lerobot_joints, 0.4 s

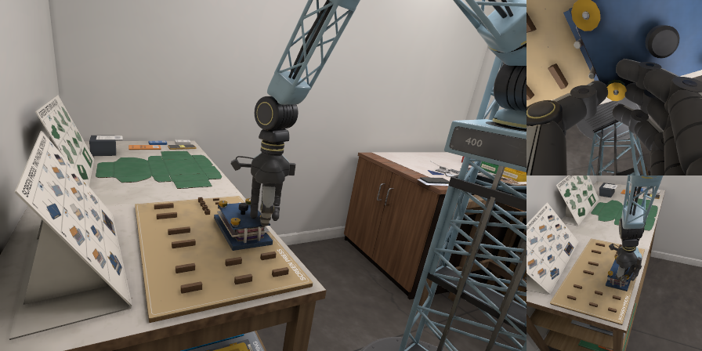R joints 19 53 -25 112 49 26 44, 524 -378 90, 0 0 -100, -57 -82 0, 19, tips 0 -20 175, 30 11 175, 0 22 178, -30 10 175. Torso joints 715. Camera 1022 240 472, -58 -75 -32, -81 58 9
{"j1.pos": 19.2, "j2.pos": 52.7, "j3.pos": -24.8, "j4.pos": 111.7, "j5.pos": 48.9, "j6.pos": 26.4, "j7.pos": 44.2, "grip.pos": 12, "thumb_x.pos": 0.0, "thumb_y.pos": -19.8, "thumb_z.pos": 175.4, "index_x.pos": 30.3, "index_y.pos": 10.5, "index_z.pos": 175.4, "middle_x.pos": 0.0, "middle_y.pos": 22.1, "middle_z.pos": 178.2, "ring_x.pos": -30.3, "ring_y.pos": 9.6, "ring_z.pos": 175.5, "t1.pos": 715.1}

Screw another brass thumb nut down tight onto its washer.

{"j1.pos": 12.1, "j2.pos": 56.1, "j3.pos": -34.0, "j4.pos": 111.4, "j5.pos": 60.2, "j6.pos": 32.3, "j7.pos": 81.7, "grip.pos": 3, "thumb_x.pos": 0.0, "thumb_y.pos": -7.4, "thumb_z.pos": 170.1, "index_x.pos": 30.3, "index_y.pos": 10.3, "index_z.pos": 175.3, "middle_x.pos": 0.0, "middle_y.pos": 10.6, "middle_z.pos": 175.0, "ring_x.pos": -30.3, "ring_y.pos": 10.5, "ring_z.pos": 175.5, "t1.pos": 715.1}
